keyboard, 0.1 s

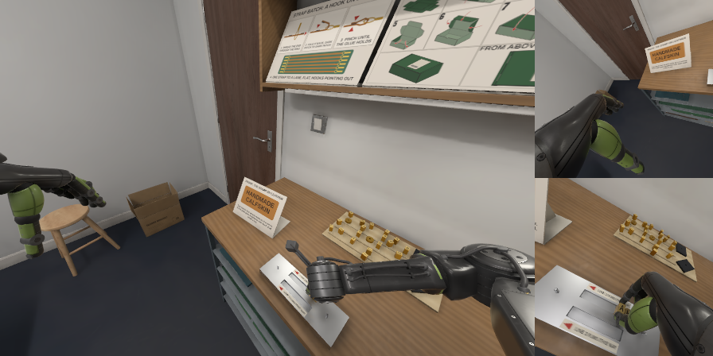R 138 560 298, -24 97 7, 74 14 66, 6, tips 15 31 124, 16 59 126, 6 45 62, -10 43 55, -22 42 50. L -353 231 236, 0 100 0, 1 0 -100, 96, tips 15 12 123, 21 -106 124, 4 -106 125, -13 -107 122, -28 -104 102. Base. Head 0 30. Camera 615, 0 51 86, 100 0 0

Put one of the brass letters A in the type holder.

R> d1 f2 s1 x6
